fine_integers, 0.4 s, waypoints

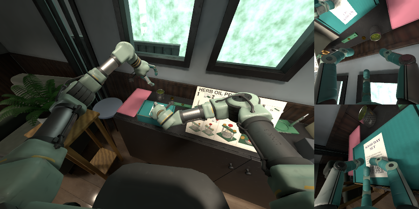R 592 74 104, 77 34 -54, -49 -22 -84, 16, tips 0 -16 146, 14 8 147, -14 8 147. L 712 110 261, 41 -42 -81, 34 89 -29, 70, tips 0 43 146, 37 -21 147, -37 -22 146. Base. Head 6 43. Camera 110 10 607, 72 8 -69, 10 -99 0
59208,7367,10411,-18585,12101,-6600,1558,0,-1554,14633,1377,830,14654,-1356,802,14674,71207,11014,26067,3615,25725,-5177,6965,0,4309,14645,3685,-2126,14691,-3699,-2162,14643,0,0,0,1040,7512

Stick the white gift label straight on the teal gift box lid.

61931,6764,9497,-19213,12487,-6258,1596,0,-1560,14632,1351,800,14639,-1336,778,14675,71230,11046,26010,3618,25726,-5185,6964,0,4318,14642,3701,-2123,14684,-3677,-2166,14633,-4,21,2,1035,7513
